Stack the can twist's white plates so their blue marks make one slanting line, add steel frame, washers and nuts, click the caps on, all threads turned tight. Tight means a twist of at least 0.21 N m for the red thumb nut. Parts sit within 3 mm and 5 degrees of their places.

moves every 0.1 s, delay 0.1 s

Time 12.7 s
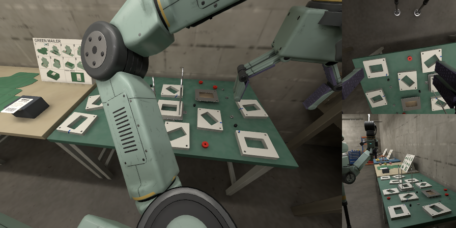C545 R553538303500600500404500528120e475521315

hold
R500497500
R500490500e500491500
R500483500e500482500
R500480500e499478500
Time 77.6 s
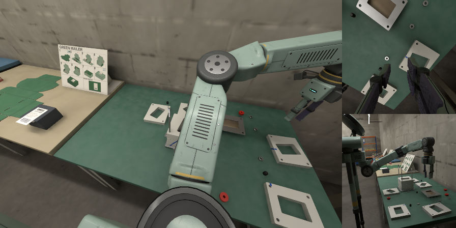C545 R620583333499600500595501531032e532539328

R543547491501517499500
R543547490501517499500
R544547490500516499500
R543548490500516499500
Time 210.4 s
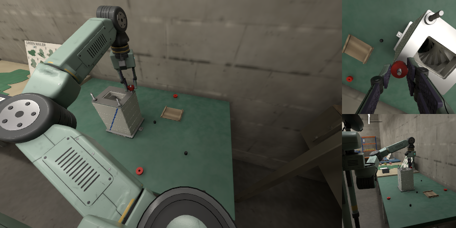C545 R455576378500600500401500485030e434546295

R500502500500513500500
hold
hold
R500502501500500500510
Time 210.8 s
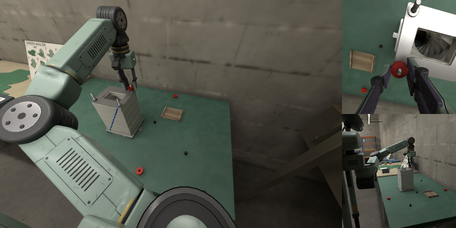C545 R455576378500600500400500507030e434547296

R500502501500500500507
R500501500
hold
R500499500500496500500
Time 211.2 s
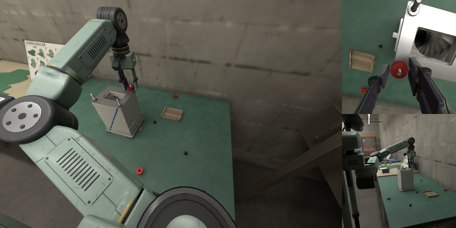C545 R455577378500600500400500507037e434547296

R500500500500475500500
R500500500500453500500
R500500500500442500500
R500499501500440500500
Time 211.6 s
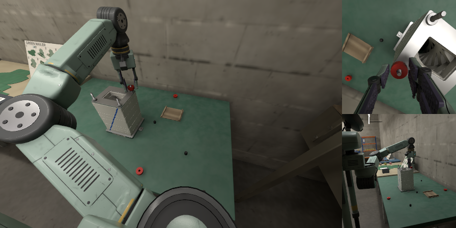C545 R455577378500600500407500463037e434546295

R499500501500439500500
R499500500500441500500
R500500500501440499500
R500500500501441500500e503486494
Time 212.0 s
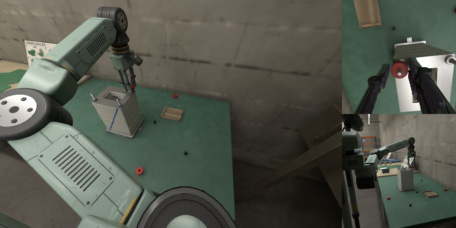C545 R454577378500600500470500405037e435542294

R499500500500439500500
R499500500500439500500e501498499
R499500500500440499500
R500500500500440499500e499502500
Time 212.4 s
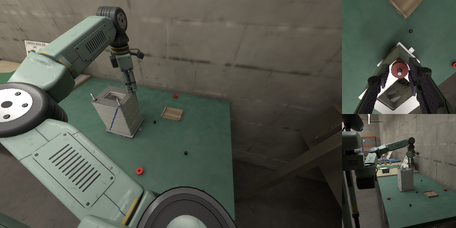C545 R454576378500600500554500416037e436538292

R500499499500440500500e499501500
R501500499500440500500
R500501500500439500500e499502500
R500500500500440500500
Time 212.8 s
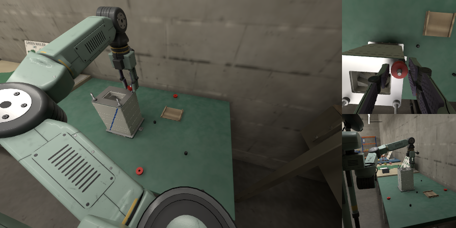C545 R454577378500600500599500488037e436538292

R500500500500440500500e500502501
R500499499500439500500e499503501
R500500499500439500500
R500501500500440500500e500499500
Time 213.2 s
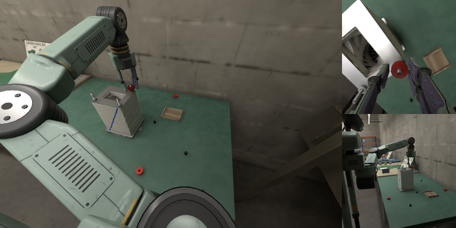C545 R454576377500600500572500569037e435539292

R501500500500440500500e500501501
R501500500500441500500
R500500500500440500500e500501501
R500500500500440500500
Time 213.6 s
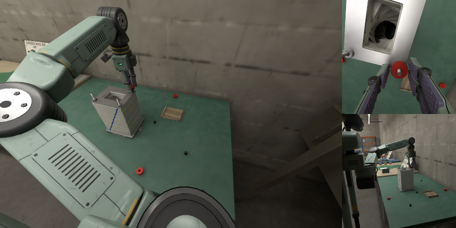C545 R454577377500600500492500600037e436538292

R500501501500440499500e501498499
R500499500500443500463e501497499
R500499500500464500500
R501500500500486500500
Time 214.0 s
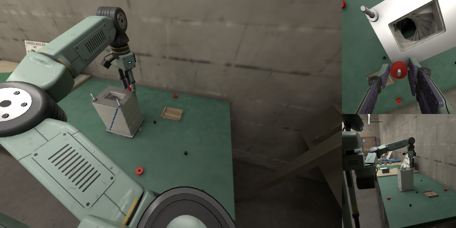C545 R454576378500600500422500563033e436537292

hold
hold
hold
R500501500500505500500
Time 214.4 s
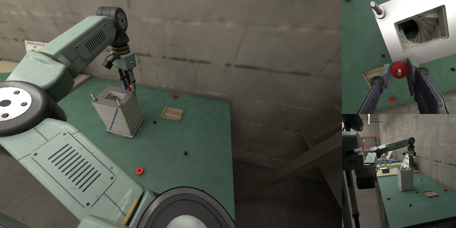C545 R454576378500600500419500558030e436537292

R500501500500525500500
R500501500500547500500
R500501500500559500500
R500501500500560500500
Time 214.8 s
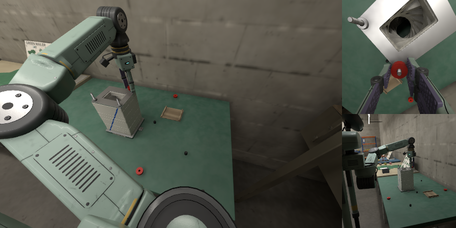C545 R454576377500600500452500588030e435539293

R500501500500562500500
R500501500500562500500
R500501500500562500500
R500501500500561500500e499503501
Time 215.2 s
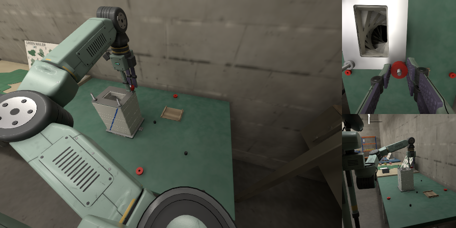C545 R454577378500600500539500592030e434543294

R500501500500560500500
R500501500500561500500
R500501500500561500500e500501500
R500501500500560500500e501495497
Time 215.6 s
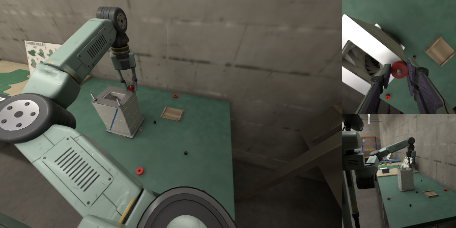C545 R454577378500600500596500529030e434545295

R500501500500561501500
R499501500500559501500
R499501500500560500500e499500498
R500501500500560500500
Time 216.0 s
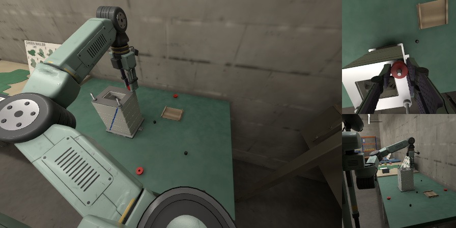C545 R454576378500600500583500444030e434545295

R500501500500560501500
R500501500500560501500e500499499
R500501500500560500500e501494497
R499501500500561500500
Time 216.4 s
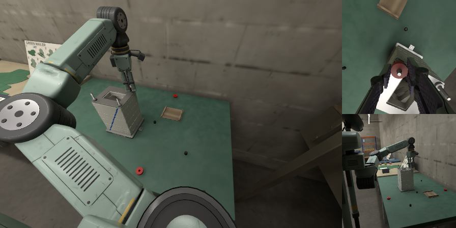C545 R455577378500600500509500400030e434545295

R499501500500560500500e499502500
R500501500501560500500e499498497
R500501500501561500500
R500501500500560500500
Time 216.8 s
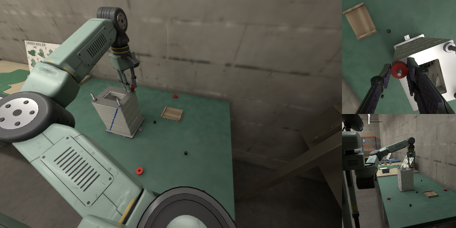C545 R455577378500600500430500429030e434544295

R500501500500561500500
R500501500500556500500
R500501500500535500500
R500501501500514500500
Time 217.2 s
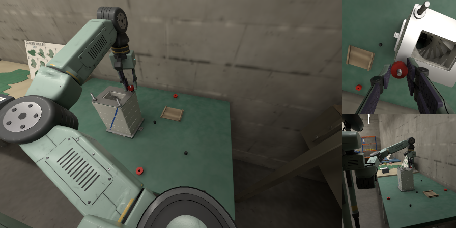C545 R455577378500600500400500504030e434547296

hold
hold
R500501501500500500510
R500501501500500500507
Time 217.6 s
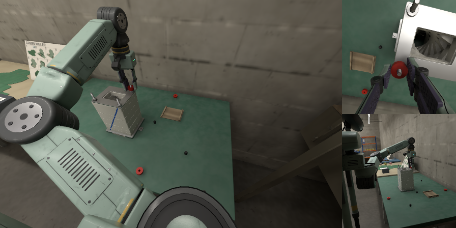C545 R455577378500600500400500509030e434548296

hold
hold
R500500499500496500500
R500500500500476500500
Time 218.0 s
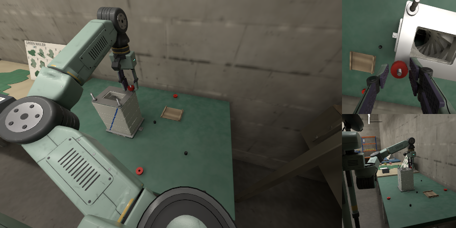C545 R455577378500600500400500508040e434548296

R500500500500453500500
R500499500500442500500
R499499500501439500500
R499500501501439500500
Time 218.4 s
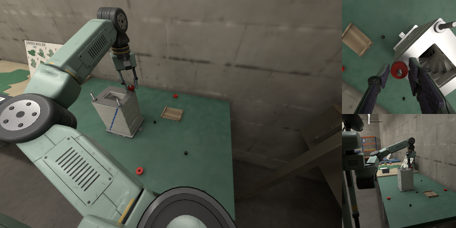C545 R455577378500600500417500444037e434546295

R500501500500441499500e502488495
R500500500500439500500
R499499500500439500500
R500499500500440500500
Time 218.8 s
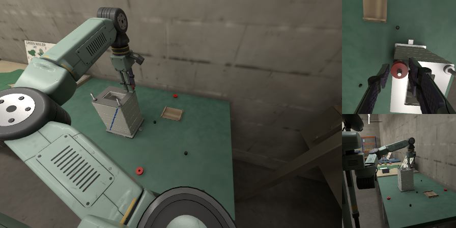C545 R454577378500600500490500401037e435541293

R499500500500440500500e501496498
R500500500501440500500e499501499
R500500500501440499500
R500500499500440499500e500499499
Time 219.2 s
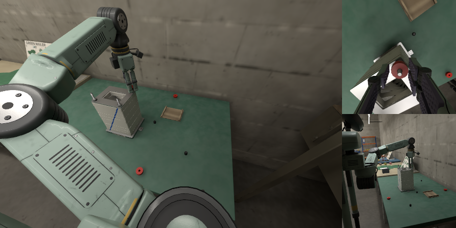C545 R454577378500600500570500429037e435539292

R500500499500439500500e500500500
R500501500500440500500
R500500500500441500500e499503501
R500499499500440500500
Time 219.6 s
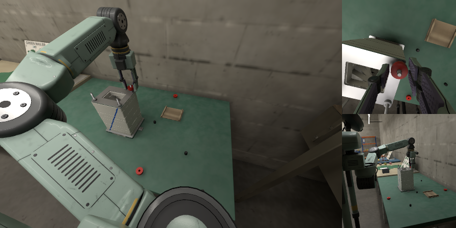C545 R454577378500600500600500510037e436538292

R500500500500440500500e500501501
R500500500500440500500e500501501
R500500500500439500500
R501500500500440500500e500502501
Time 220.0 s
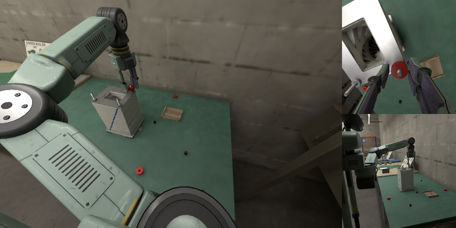C545 R454577378500600500556500583037e435538292

R501500500500439500500
R500501500500440499500e499502500
R500500500500440500500e499502500
R500500500500441500500
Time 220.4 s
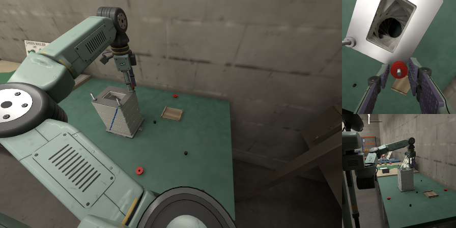C545 R454577378500600500471500596037e436538292

R501500501500445500463e501497499
R500499500500464500500
R500500500500486500500
hold
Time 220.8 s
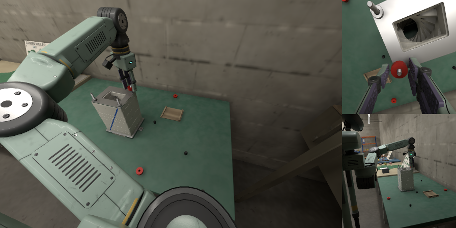C545 R455577378500600500420500560037e436538292

hold
hold
hold
hold
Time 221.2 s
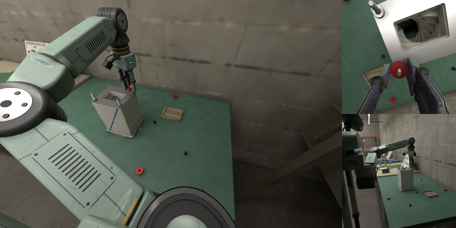C545 R455577378500600500420500560030e436538292

hold
hold
R500500500500504500500
R500500500500524500500
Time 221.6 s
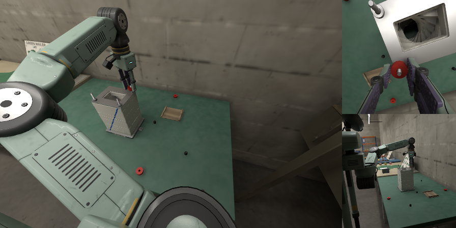C545 R455577378500600500420500560030e436538292

R500500499500546500500
R499500499500557500500e496514504
R499500500500560500500
R499500500500561500500
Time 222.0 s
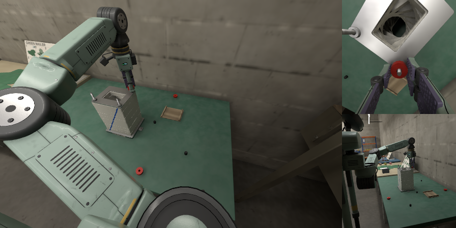C545 R454577378500600500474500596030e435541293

R499500500500561500500
R499500500500560500500e499504501
R499500500500560500500e500498499
R499500500500559500500
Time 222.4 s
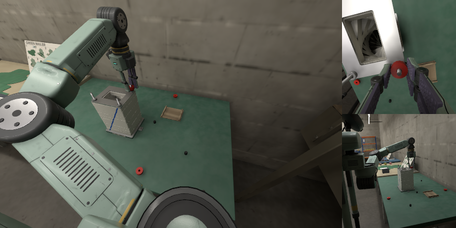C545 R454577378500600500558500582030e434544294

R499500500500561500500
R499500501500560501500e500499498
R499500501500561500500
R499500501500559500500
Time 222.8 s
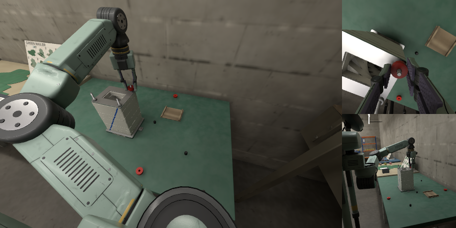C545 R454577378500600500600500506030e434545295

R500500501500560500500e500499498
R500500501500560500500e501494497
R500500501500560500500
R500500501501560500500
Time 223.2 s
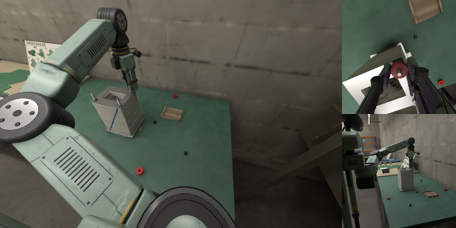C545 R454577378500600500568500427030e434545295

R500500501501560500500e500497498
R500500501501560500500
R500500500500560500500
R500500500501560500500e500499499
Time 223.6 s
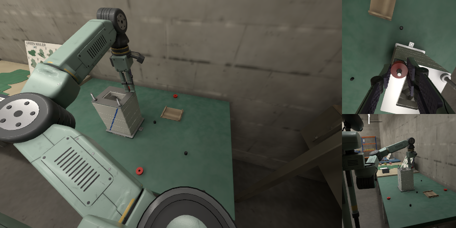C545 R454577378500600500487500401030e434545295

R500500500501561500500e500495496
R500500500501560500500
R500500500501561500500
R500500500500561500500
